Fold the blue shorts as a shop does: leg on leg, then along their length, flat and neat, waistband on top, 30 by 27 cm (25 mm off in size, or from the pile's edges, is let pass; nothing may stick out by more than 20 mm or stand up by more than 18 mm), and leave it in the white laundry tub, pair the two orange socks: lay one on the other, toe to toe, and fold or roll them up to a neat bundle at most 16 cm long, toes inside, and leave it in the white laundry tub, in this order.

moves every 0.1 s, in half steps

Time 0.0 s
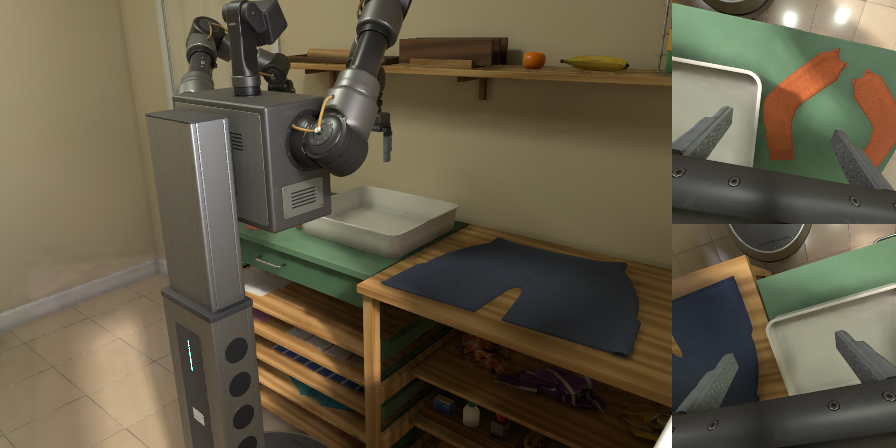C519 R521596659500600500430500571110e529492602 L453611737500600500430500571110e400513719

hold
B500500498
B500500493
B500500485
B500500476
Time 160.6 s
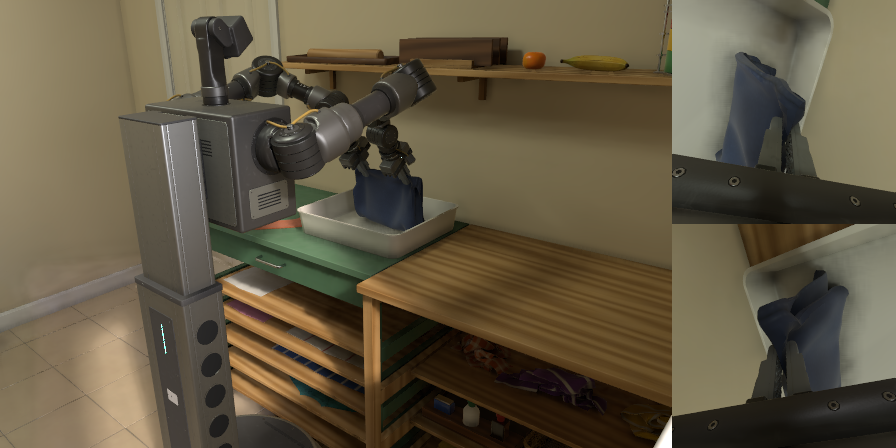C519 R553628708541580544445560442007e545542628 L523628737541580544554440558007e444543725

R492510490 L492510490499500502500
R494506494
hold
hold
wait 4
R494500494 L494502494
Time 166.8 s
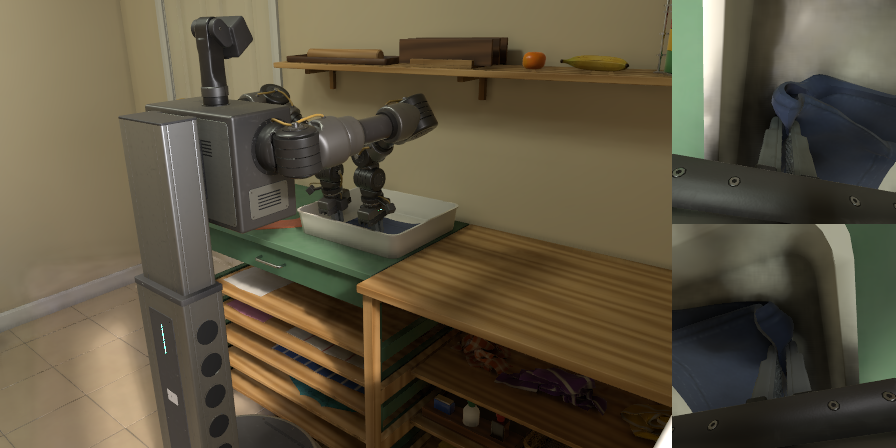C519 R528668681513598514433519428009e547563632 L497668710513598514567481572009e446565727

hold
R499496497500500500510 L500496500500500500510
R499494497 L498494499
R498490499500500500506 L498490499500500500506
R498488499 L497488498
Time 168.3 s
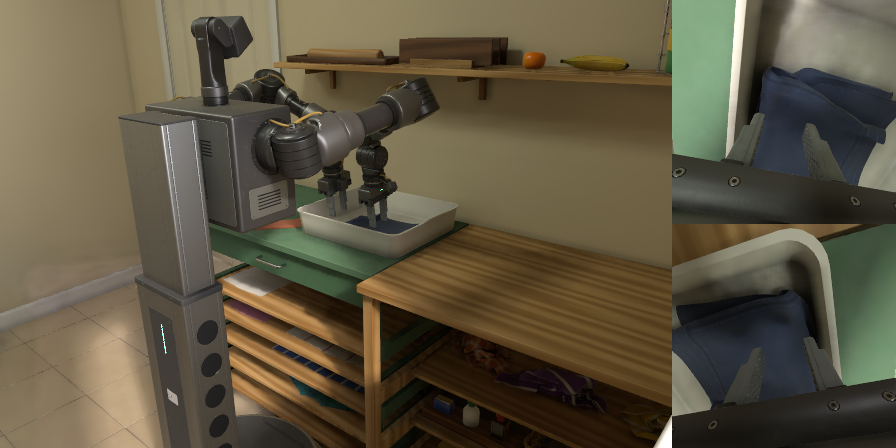C519 R528651681508599509432512427044e548552629 L497651709508599508568488573044e444552728

R521446523493500507504 L522446525493500507504
R525450528493500507500 L525452528493500507500
R525456528493500507500 L527458529493500507500
R525466528491500506500 L524466527491500506500
R521476523492500505500 L521476523492500505500
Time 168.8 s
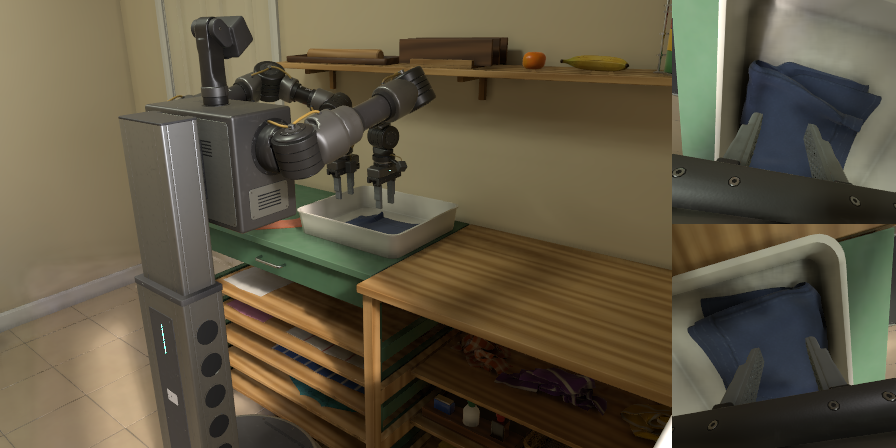C519 R534640687502600502432503427048e545546630 L503640716502600502568497573048e445547724

R512488515 L512486515495500504500
R504496505499500502500 L504494505499500502503
R500500500
L501500498
hold
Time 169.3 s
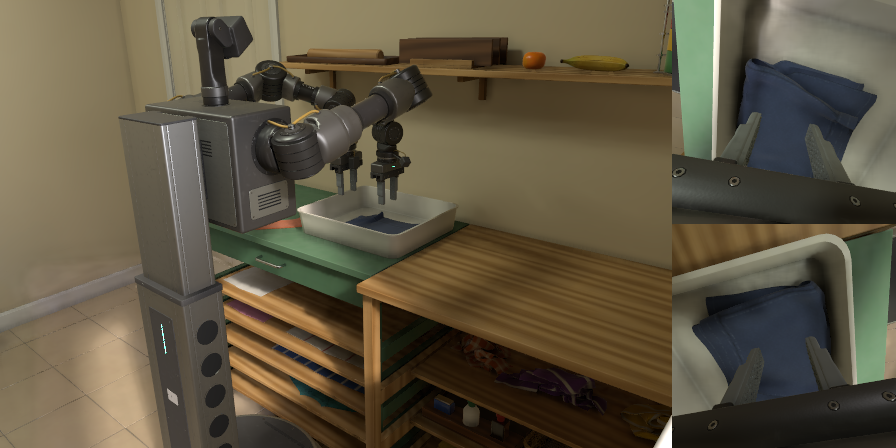C519 R535638689500600500432500427048e543546632 L504638718500600500568500573051e447546723

R500500500
hold
hold
R501492494500502500500e500490496 L501502510501500498460
R503486488500504500500e505484489 L503504521503500499460
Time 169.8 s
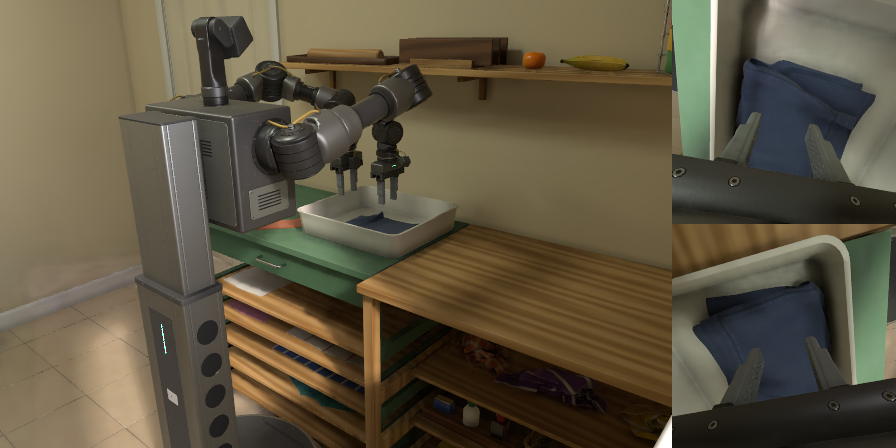C519 R535637688500600500431500427048e543545632 L505638719501600500568499573051e446546723

R506480483500504500500 L506506532504500498460
R506478480500504500500 L509508534505502496500
R505476473500504500500 L510512537506502494464
R506476468500506500500 L509514539506502494500
R506474464500506500500 L510516541506500494500
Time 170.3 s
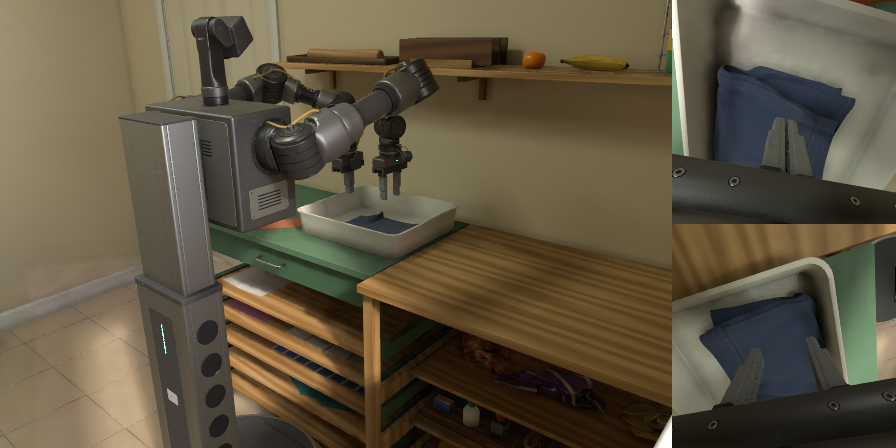C519 R537632682500600501428500430048e547541626 L507641728504600504569494572000e446549724

R508474458500506500500 L510518541506500494500
R507476450500506500500 L512522541506500494500
R509478444500508500500 L512526541507502493500
R509480440499508502500 L513528539507502493500e501516503
R510482435497508501500 L513530536507502493500
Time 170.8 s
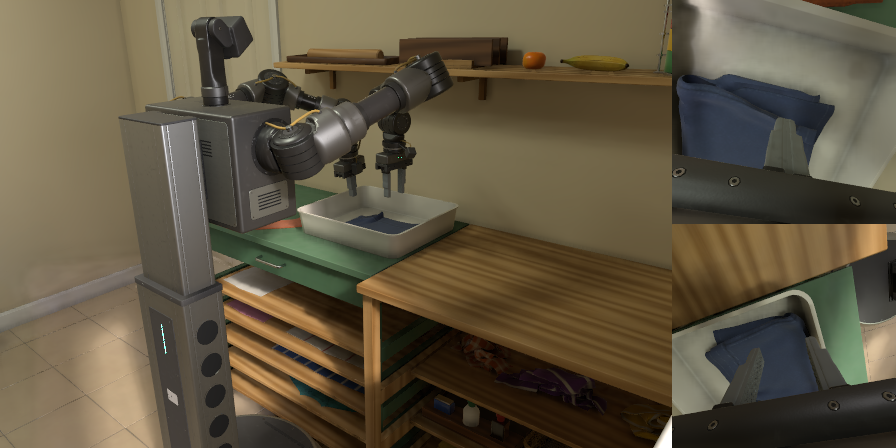C519 R539626669500600501424500435048e553537614 L510647738510599509569486571000e446553725

R510482431498506499500e524480439 L512532533509500494500
R511486426500506500500e524482435 L513536532507500493500
R510488424500506500500 L513538529506502494500
R508490423499506502500 L512538526506502494500e497544508
R508490423499506502500 L511540524506502494500
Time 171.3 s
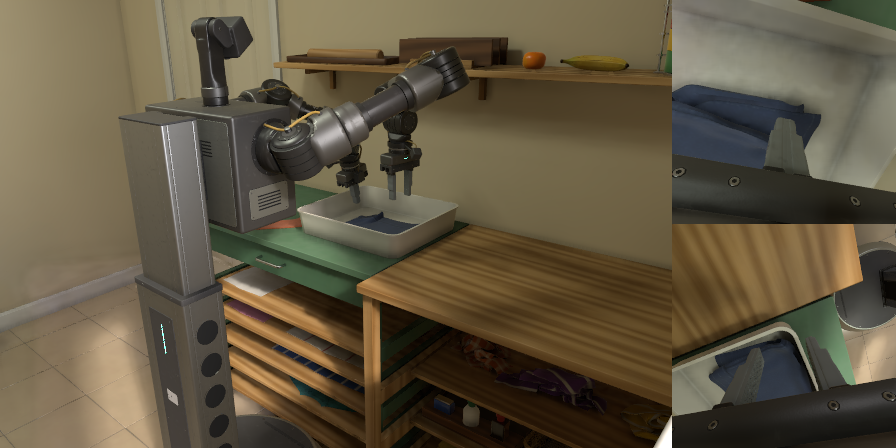C519 R541623652500600501421501438048e559533598 L513656745514598514569480569000e447561725

R508494423499506502500 L511538521506500494500
R508494427498506499500 L510534518506500494500
R508498430498506499500 L508534514506500494500
R507498436 L507532511505502496500
R505498447500504500500e510498447 L505528510505502496500
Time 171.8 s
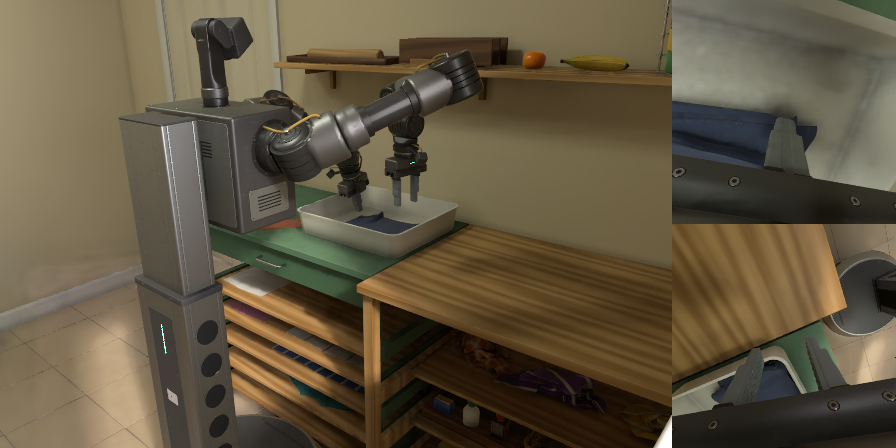C519 R543622635500600500418500442048e563534580 L515665749519597518568474568000e448569726

R502500466e504496467 L504516505
hold
L500502500
hold
hold
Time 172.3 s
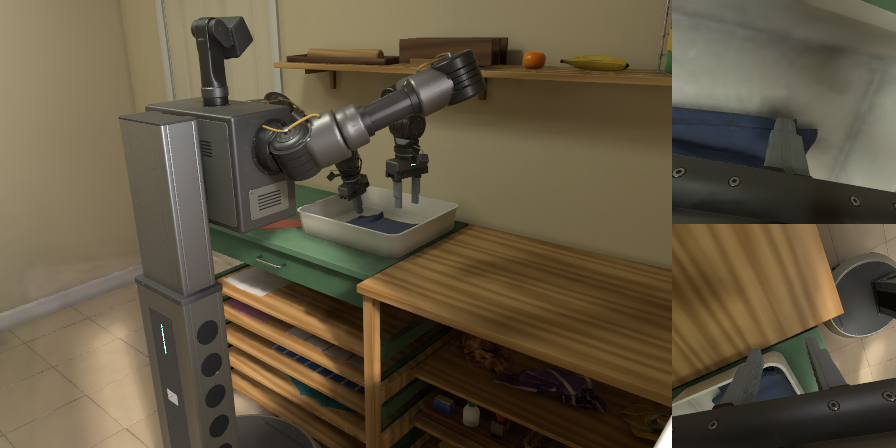C519 R543622630500600500418500443048e564533576 L516667750520596519568472567000e448571725

hold
hold
hold
hold
L501504498
L499510497
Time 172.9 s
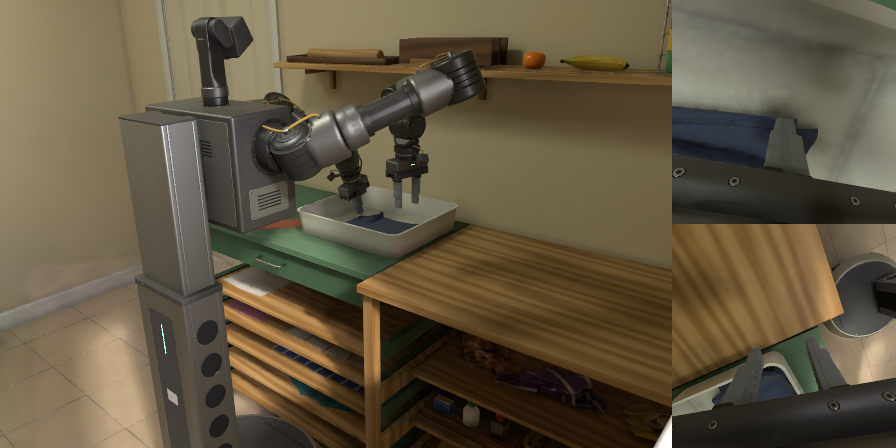C519 R543622630500600500418500443048e564533576 L516667749520596519568472567000e448571725

L498516496
L498518496
L498518496
L498516496
L498510499
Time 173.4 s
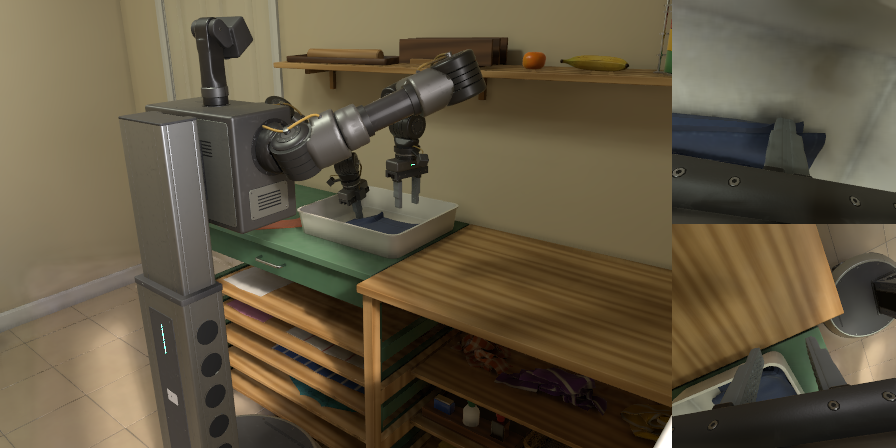C519 R543622630500600500418500443048e564533576 L516671748520596519568472567000e448574725

L500504500
hold
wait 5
L500502500
hold
L500504500
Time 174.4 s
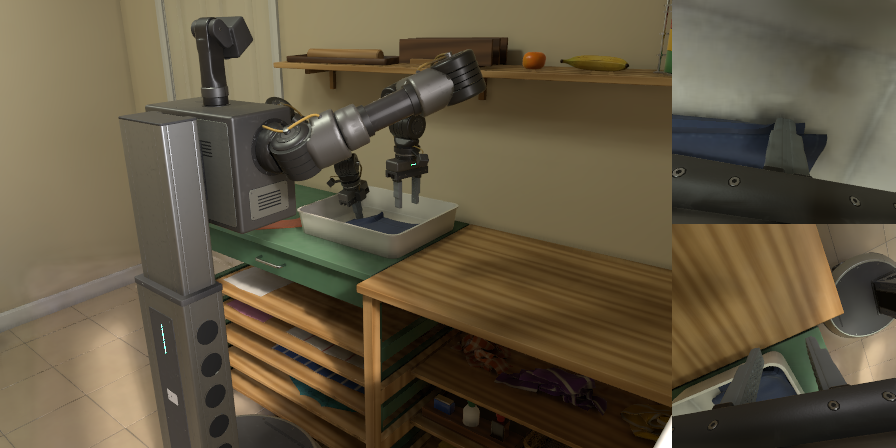C519 R543622630500600500418500443048e564533576 L516672749520596519568472567000e449575725

L500504500
L498506499
hold
L500504500
hold
L502504501
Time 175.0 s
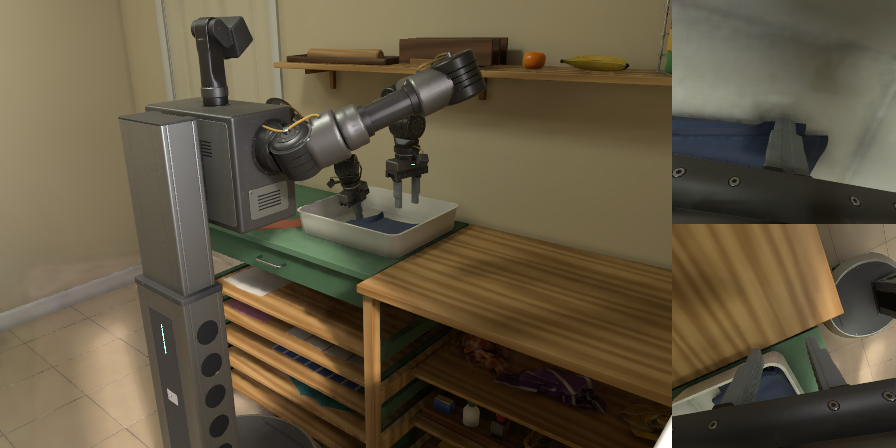C519 R543622630500600500418500443048e564533576 L516673748520596520568472567000e449575724

L504504505
L506504506
L507504507
L507504507
L506504509
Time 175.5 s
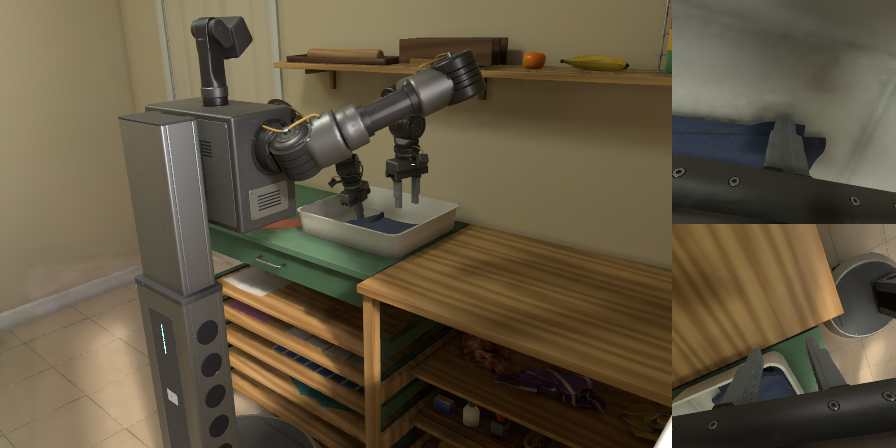C519 R543622630500600500418500443048e564533576 L517673750520596519568472567000e450577723

L506506509
L506504506
L504504505
R502500501
hold
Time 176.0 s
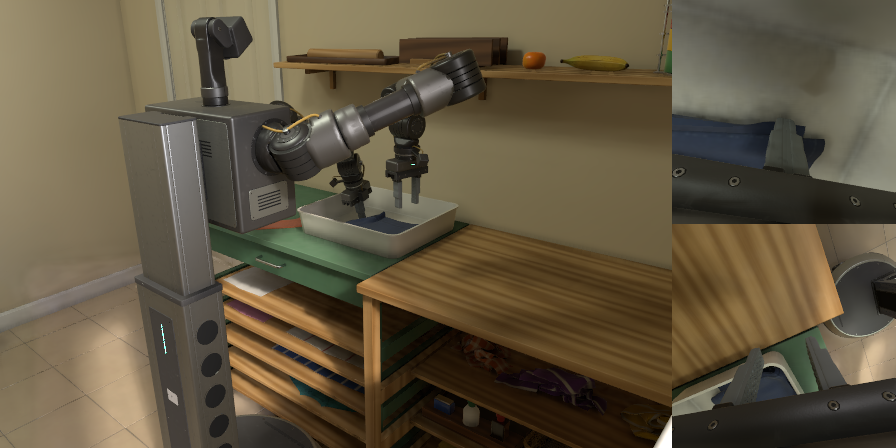C519 R543622630500600500418500443048e564533576 L518673751520596519568472567000e451578722

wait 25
L501504503
L502504504
L505504508
L505504508
L505504508
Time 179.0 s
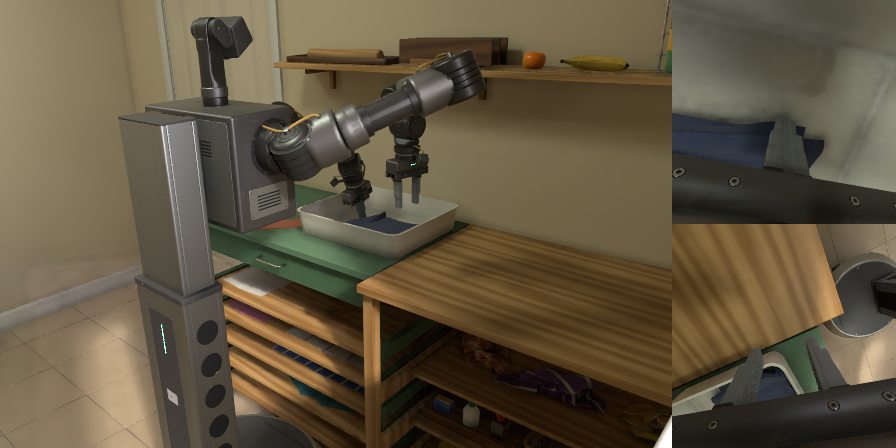C519 R543622630500600500418500443048e564533576 L519673752520596519568472567000e452578721

L505504508
L505504508
L505504508
hold
hold
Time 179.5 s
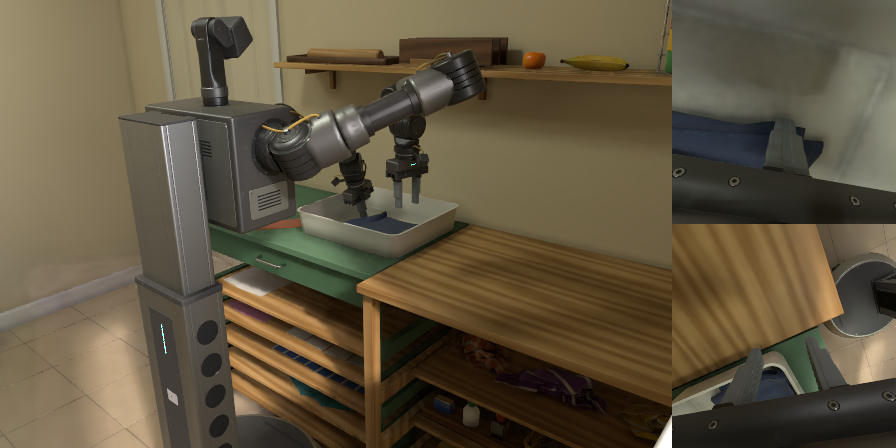C519 R543622630500600500418500443048e564533576 L520673753520596519569472567000e453579719

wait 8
L500500500
L500498500
L501494503
L499490502
L500486500e497502505
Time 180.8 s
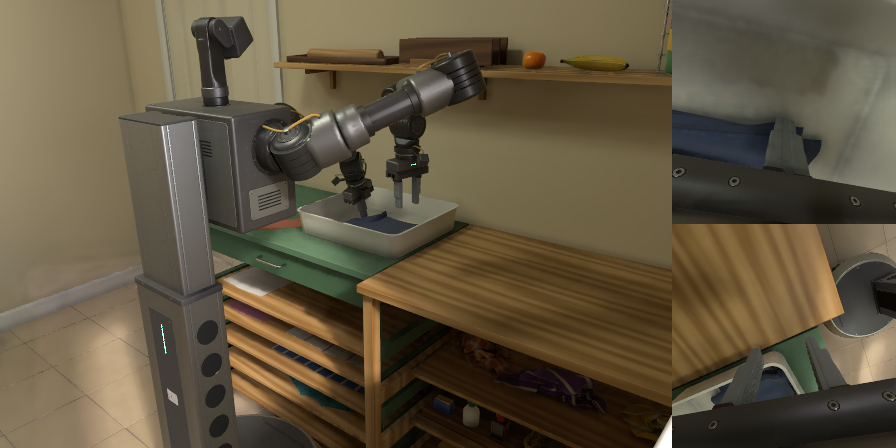C519 R544622630500600500418500443048e564533576 L520672753520596519568472567000e453578720

Le498514503
Le497524501
Le498526499
Le497526498
Le498526496
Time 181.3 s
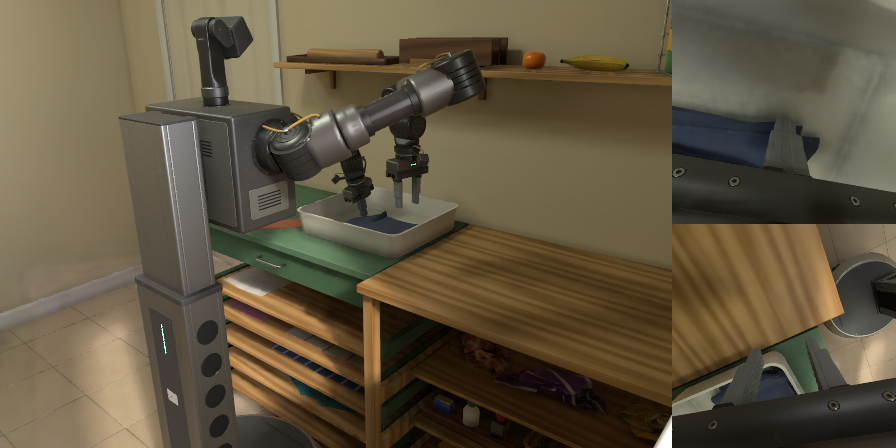C519 R544622630500600500418500443048e564533576 L520671753520596519568472567000e452583720

Le498524496
Le498522496
Le499520497
Le496518500
Le494520501
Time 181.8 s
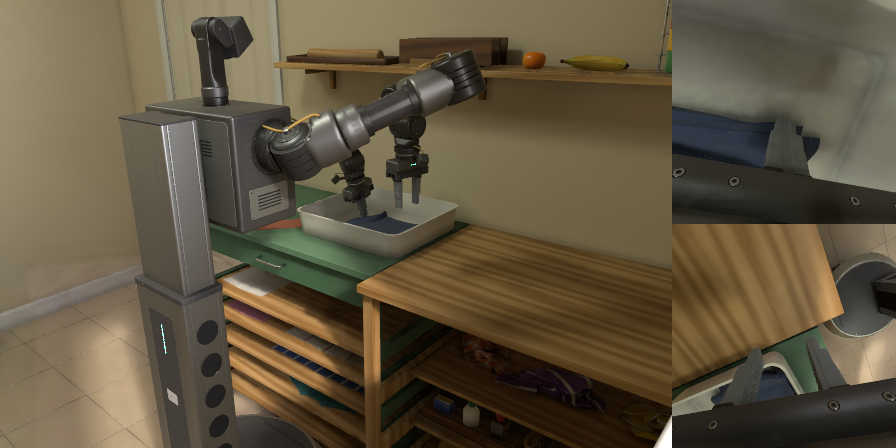C519 R543622630500600500418500443048e564533576 L520671753520596519568472567000e451589719

Le492522502
Le492522502
Le488522504
Le488526504
Le486528503
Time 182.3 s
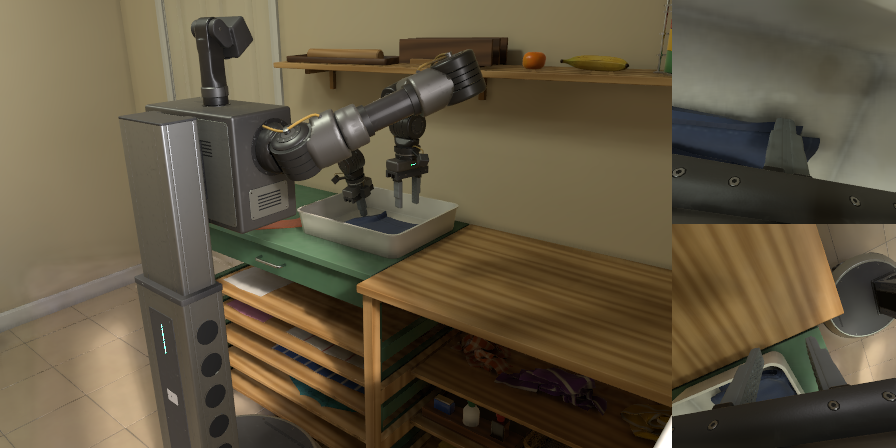C519 R543622630500600500418500443048e564533576 L520671753520596519568472567000e449594720

Le485532502
Le486534500
Le485538498
Le487538494
Le487542490
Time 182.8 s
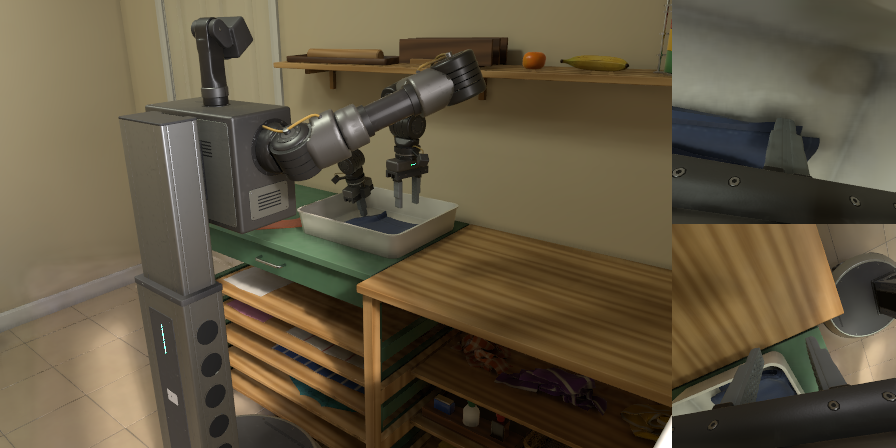C519 R543622630500600500418500443048e564533576 L520670753520596519568472567000e445602720

Le488546485
Le488548481
L500500500500500500540e491544480
L497498498499496502540e498526485
L496494495495494504540e508504491
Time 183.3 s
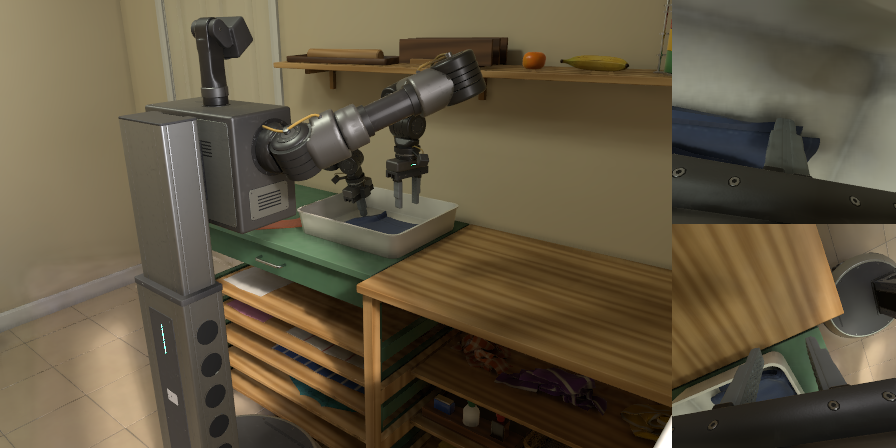C519 R543622630500600500418500443048e564533576 L519671753519596519568473568000e443612716

L497488493491492506540
L495488492490490508540
L493488489489486510534
L491490485487486509500
L492488483487486509500
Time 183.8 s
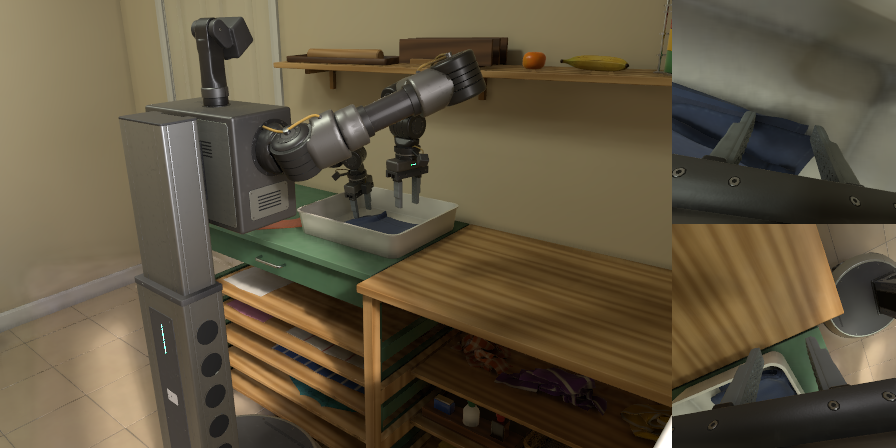C519 R543622630500600500418500443048e564533576 L518668751512598513563482575063e447607715

L489490484486486510500
L490492482486484510500
L488494481486484510500
L488496481486486510500
L487496483487488509500
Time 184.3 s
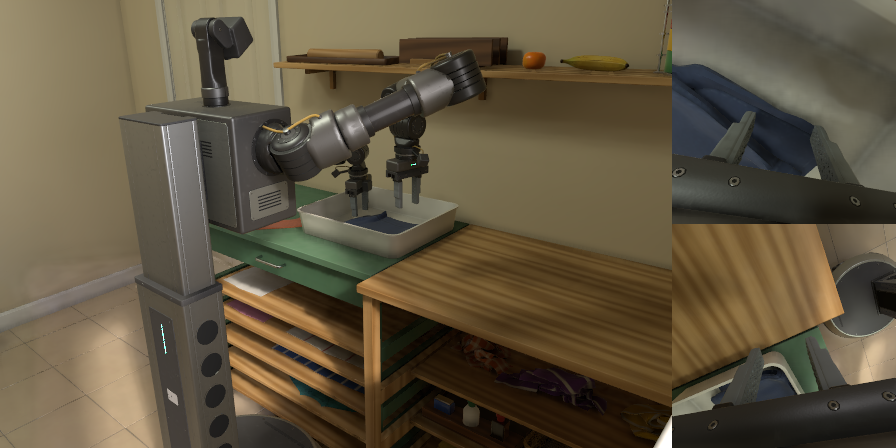C519 R543622630500600500418500443048e564533576 L516666747503600503554496584063e451601715

L487500483490490508500
L491500485491490506500
L495500490
hold
L499500497
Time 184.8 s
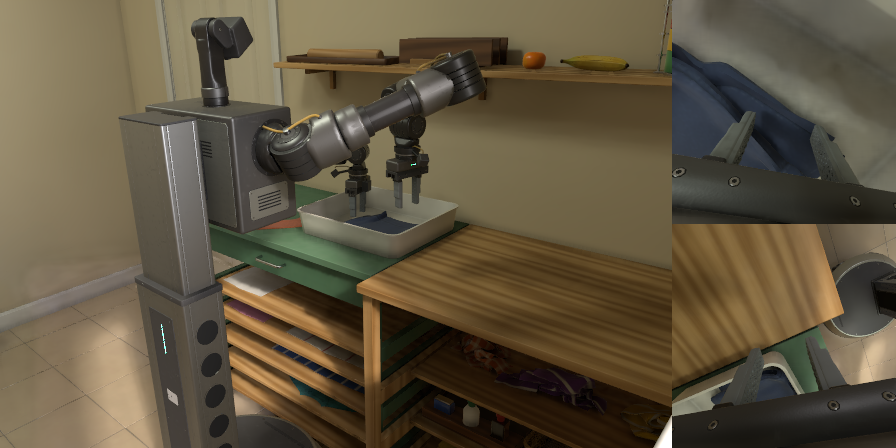C519 R543622630500600500418500443048e564533576 L514666743497600495548505588063e451599715

hold
hold
hold
R500506500 L499498502
R500514500e500514500 Le502506501
R500522500e500524500 Le502512504
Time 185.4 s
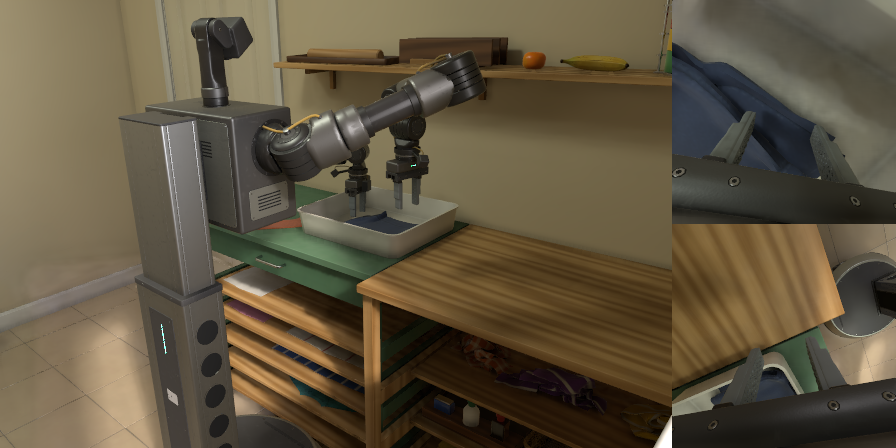C519 R544624630500600500418500443048e564534576 L514666743498600495548505588063e451599715

R500530500e498532499 Le502518504
R500534500e498536499 Le505516503
R498538499e500540500 Le505518503
R498540499e500542500 Le505516503
R500542500e500542500 Le504516505
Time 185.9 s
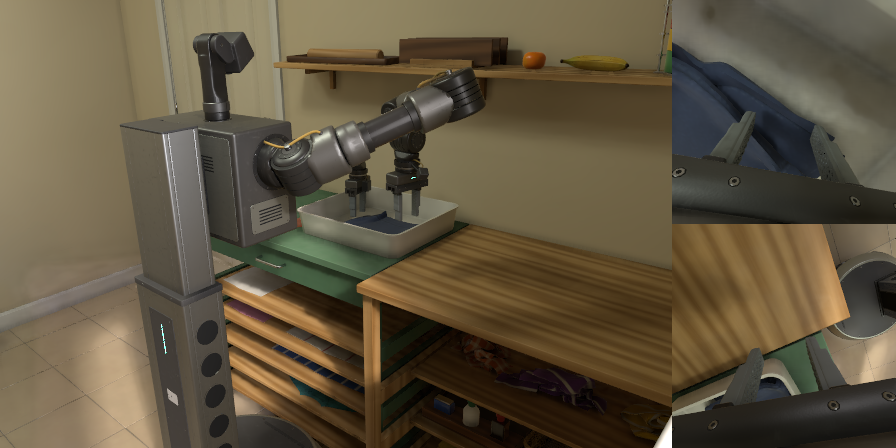C519 R543631630500600500418500443048e564544576 L514666743498600495548505588063e452604716

R500542500e498542499 Le506514506
R500538500e498538499 Le504512505
R500532500e500532500 Le505508503
R500524500e500524500 L498500499e503506502
R498516499e500518500 Le502506501
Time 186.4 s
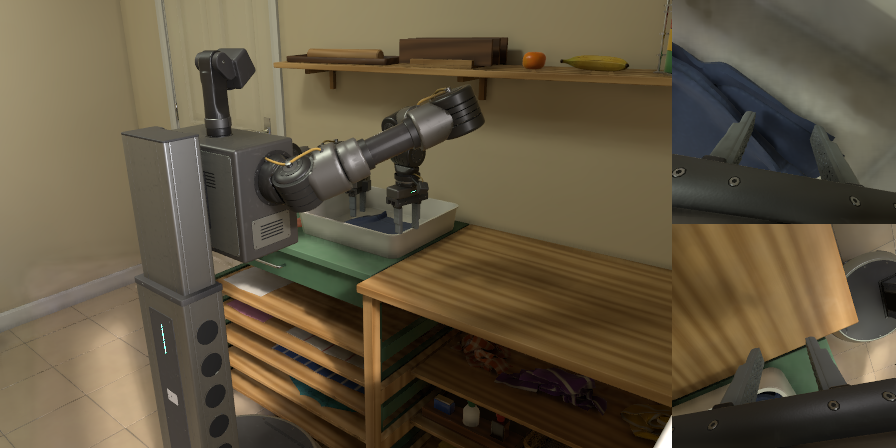C519 R544641630500600500418500443048e564552576 L514666743498600495548505588063e453607717

hold
R499502502
hold
hold
hold
L502504501499500502496
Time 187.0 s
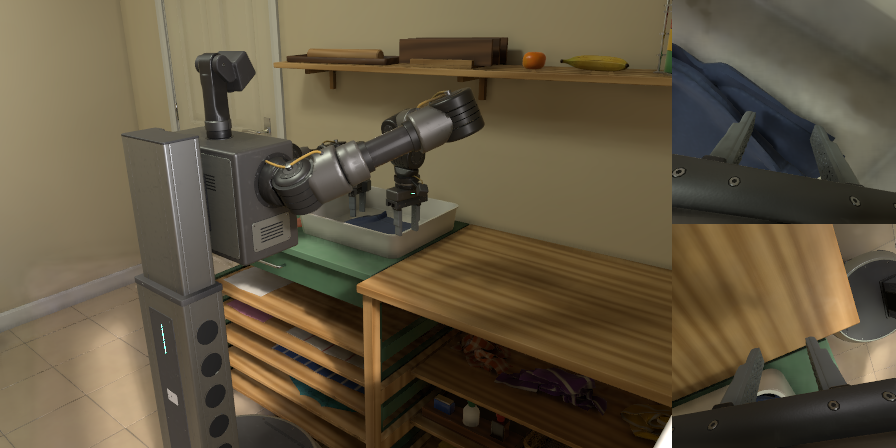C519 R543642631500600500418500443048e564553576 L514666743498600495548505588063e453607717

L505508503
L507512504
L506514506
L506514506
L507514507
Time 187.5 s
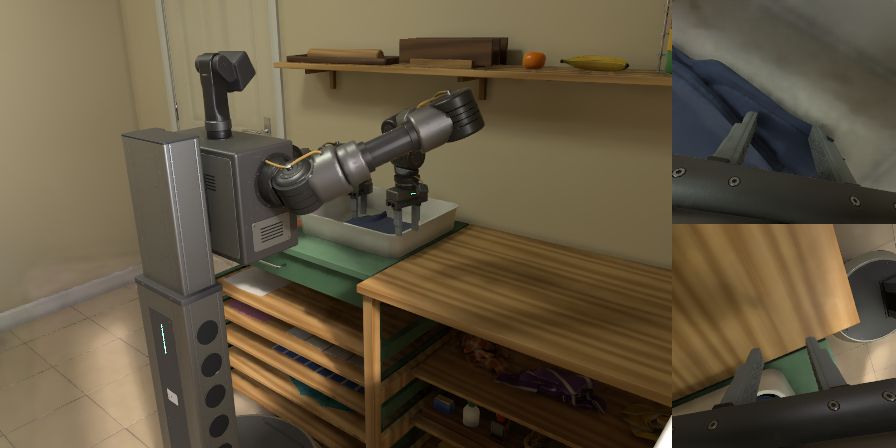C519 R543642630500600500418500443048e564553576 L515669745497600495548506588059e454608717

L507512504
L505510503500502500500
L503506502
hold
hold
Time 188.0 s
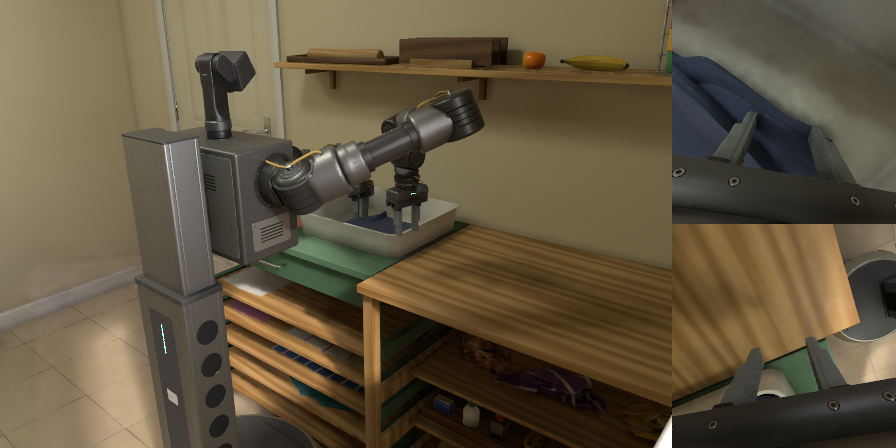C519 R543642630500600500418500443048e564553576 L516671745497600495548506587059e454608716

hold
L499502502
L496506502500498500500
hold
hold
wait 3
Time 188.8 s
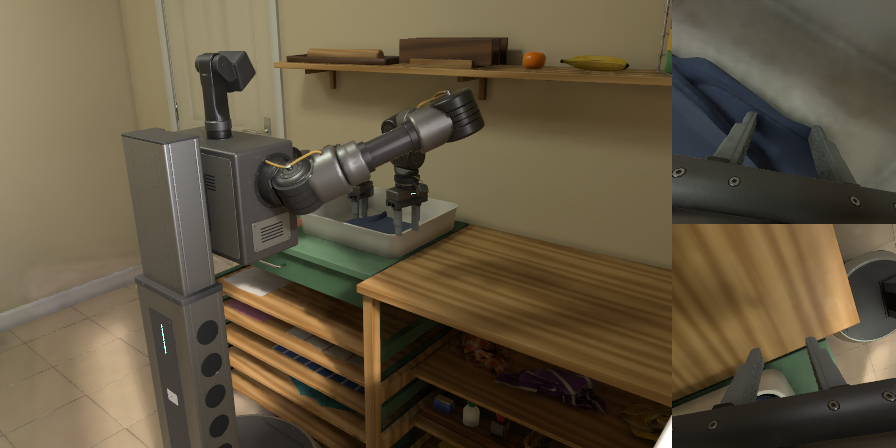C519 R543642630500600500418500443048e564553576 L516672746497600495548506588059e454609716

hold
L499500502
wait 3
L500502500
L500504500
L498506499
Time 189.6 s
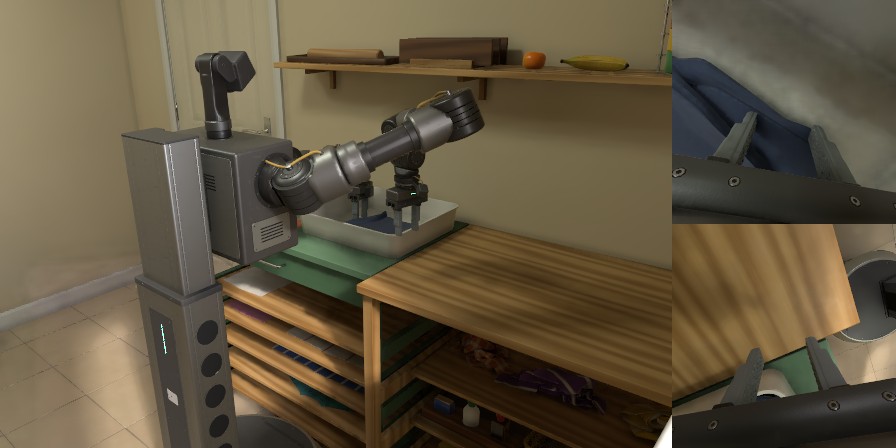C519 R543642630500600500418500443048e564553576 L516672746497600495547506588059e454609716

L498506499
L500508500
L500508500
L498508499
hold
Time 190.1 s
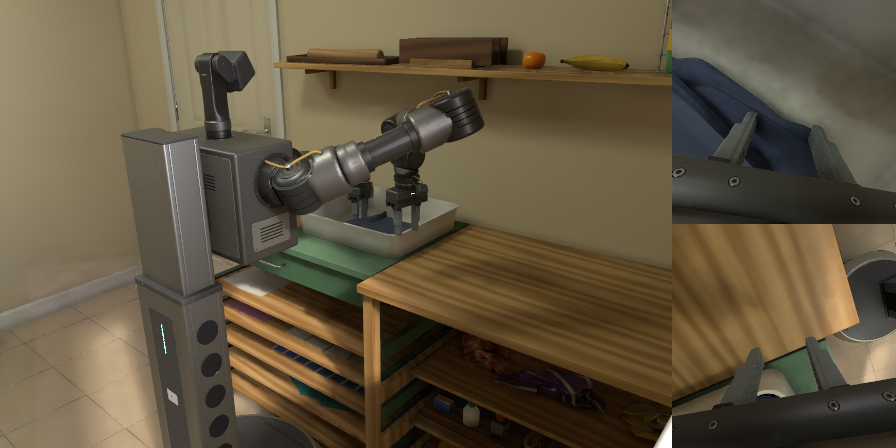C519 R543642630500600500418500443048e564553576 L516673746497600495547506588059e453610716

hold
L498508499
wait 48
L497508498498502499504
L495506497498504499500
L495506497497506501507
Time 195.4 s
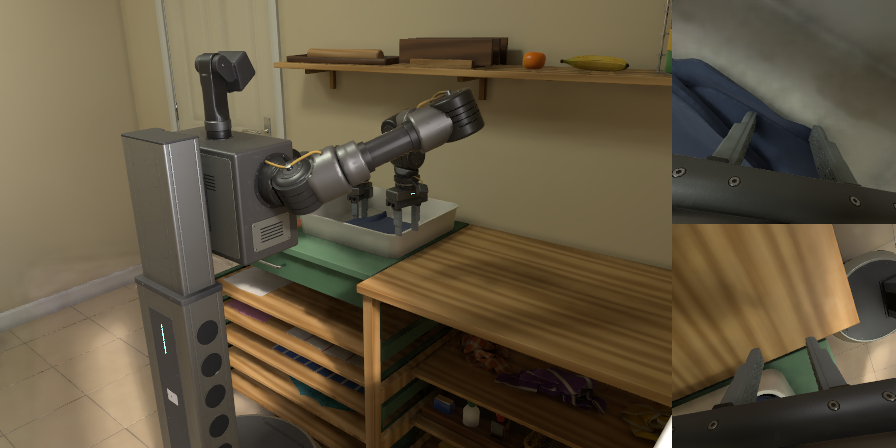C519 R543642630500600500418500443048e564553576 L515673746498600495549505587063e453610716

R500500500 L493508496499508502500
L493506496499508502504
L493506496499508502500
L495508497499506502500
hold
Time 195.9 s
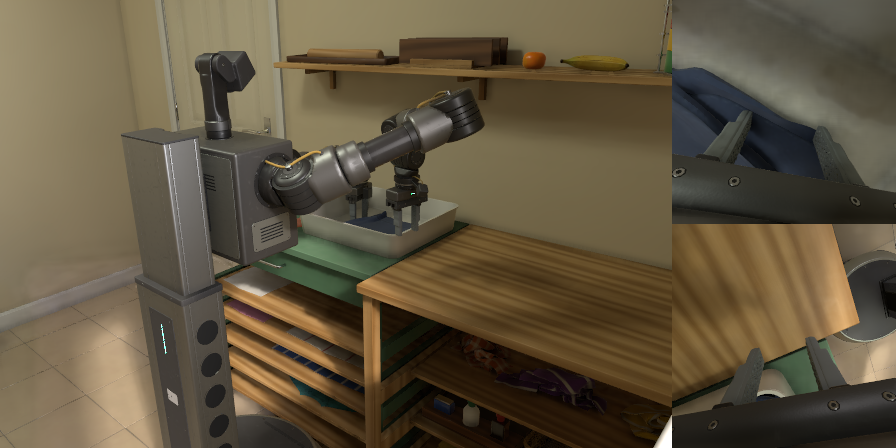C519 R543642630500600500418500443048e564553576 L515673745498600496553505584070e453611716

hold
hold
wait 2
L496508495499500502500
L494508494500500500500
L494510494502500501500
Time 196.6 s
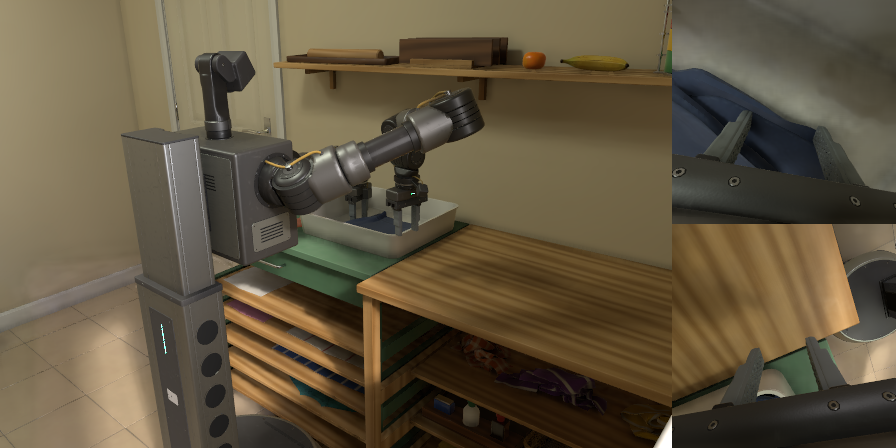C519 R543642630500600500418500443048e564553576 L514673745498600497554504584070e453612716

L495510497502500501500
hold
hold
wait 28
L497508501499502502503
L497510498
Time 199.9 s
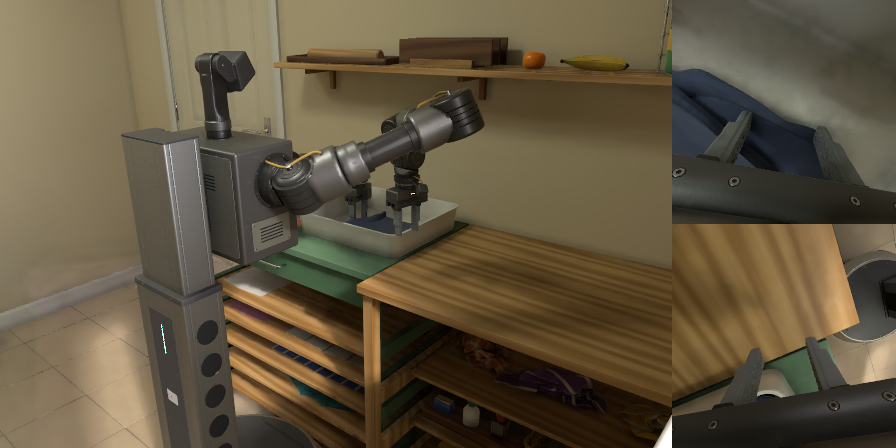C519 R543642630500600500418500443048e564553576 L514673745498600498554503584070e453612716

L495510497500504500507
L493510496500504500500
L492510497499506502504
L492508497499506502500
L493510496
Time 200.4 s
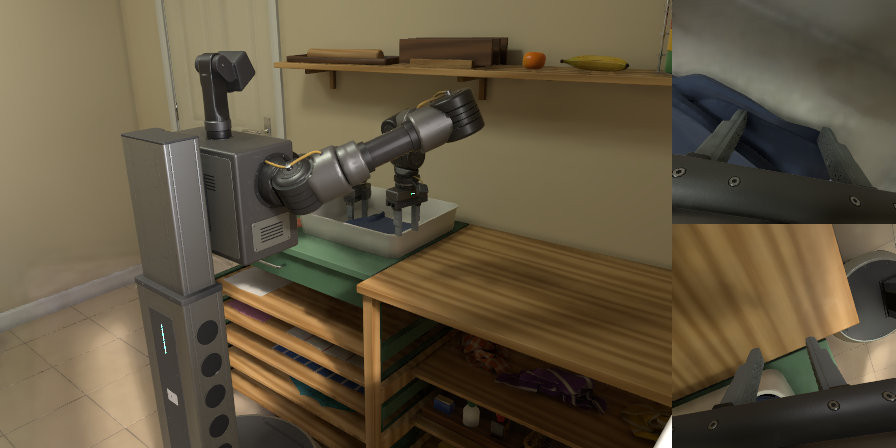C519 R543642630500600500418500443048e564553576 L513673744499600498557502582080e452613716

hold
L495508497499502502500
hold
hold
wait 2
L496510500499502502504
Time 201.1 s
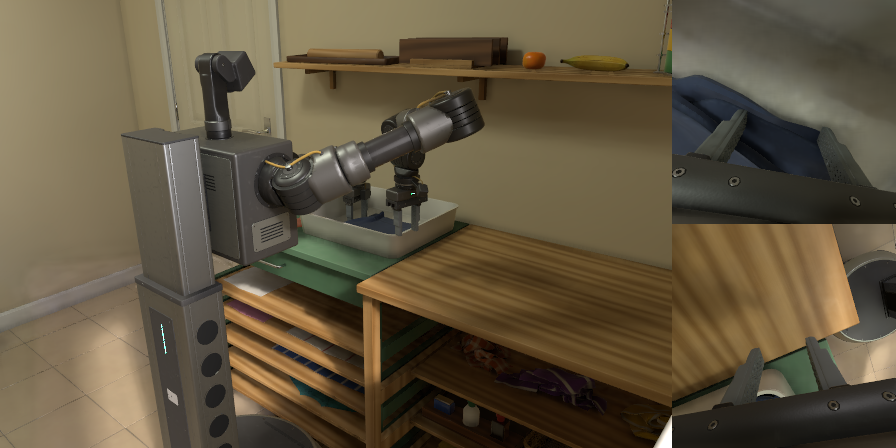C519 R543642630500600500418500443048e564553576 L513673744499600498558502582080e452613716

hold
L495508497499504502508
L493508496499504502500
L493510496499506502500
hold
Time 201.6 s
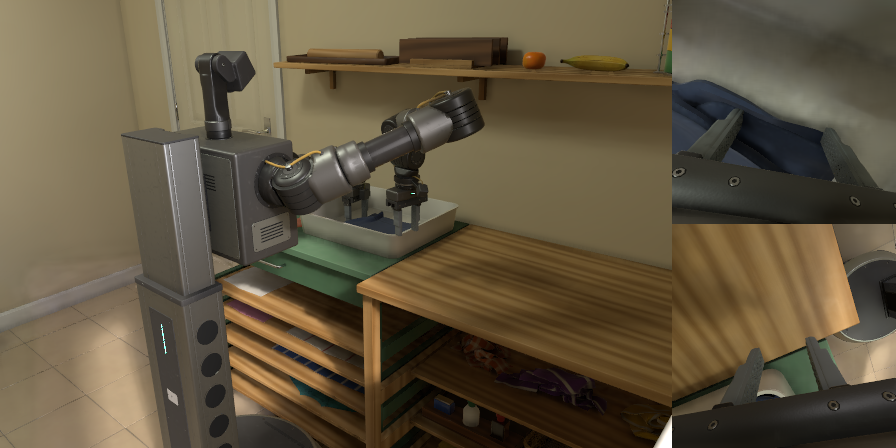C519 R543642630500600500418500443048e564553576 L512673743499600498560502580088e452613716

hold
hold
L498498499500500500500
L496494500
L496490500
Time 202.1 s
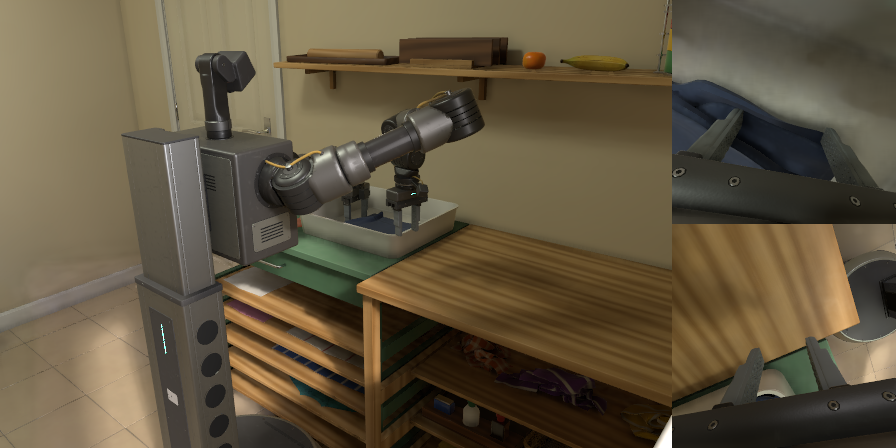C519 R543642630500600500418500443048e564553576 L512672743499600498560502580089e452613717

L497486498499500502500
L499480497500494500500
L503478499500486500490
L504478500501480498461
L504478500501478498500
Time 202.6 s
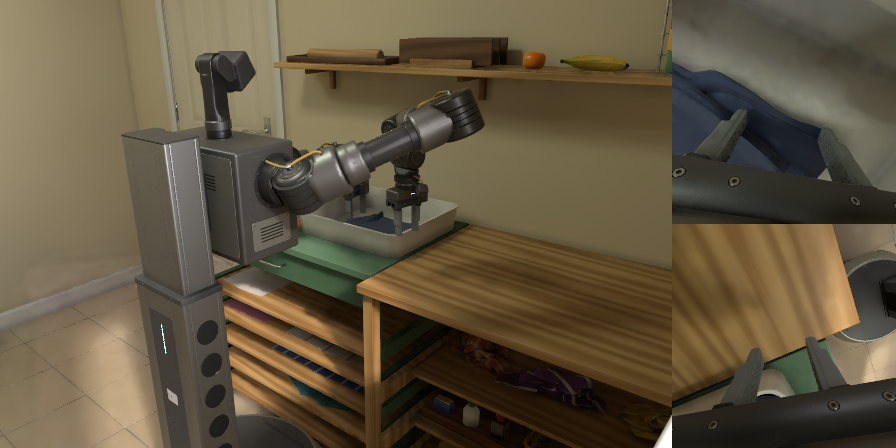C519 R543642630500600500418500443048e564553576 L512668743499600498554502584081e453610717

L503478499501476498500
L503478499501474498500
L506478499500474496500
L508478498500472496500e502478504
L508478498502472497500
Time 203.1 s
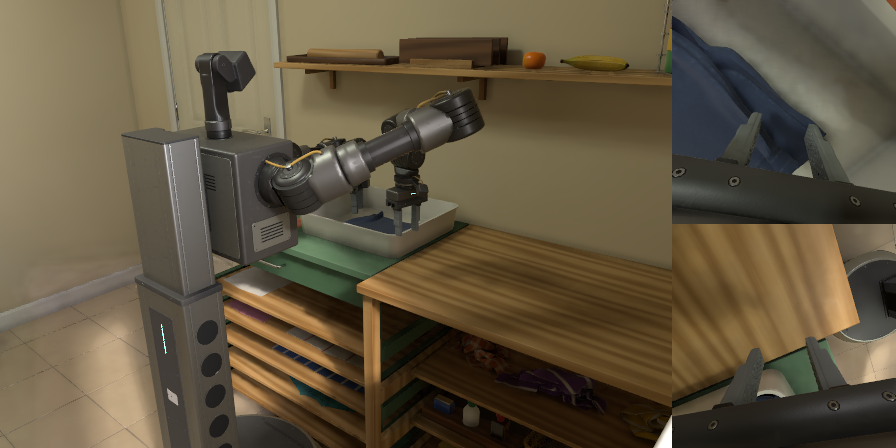C519 R543642630500600500418500443048e564553576 L514663743503600499534500594050e453607717

L508480498501470498500
L509480496499470497500
L512482496500470496500
L514484497502470497500
L515486495502470497500
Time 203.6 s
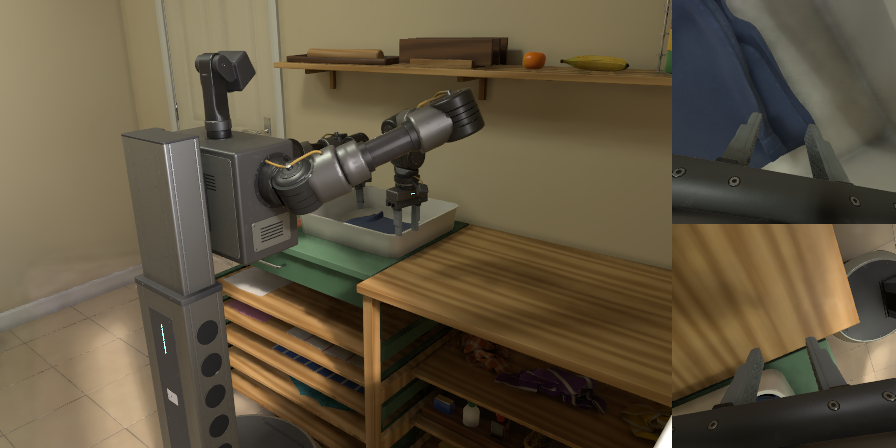C519 R543642630500600500418500443048e564553576 L517658742505600501506498600050e454604717

L515486495502470497500e508486495
L516488493500470496500
L517488496500470496500
L518490494499470497500
L518492494501470498500
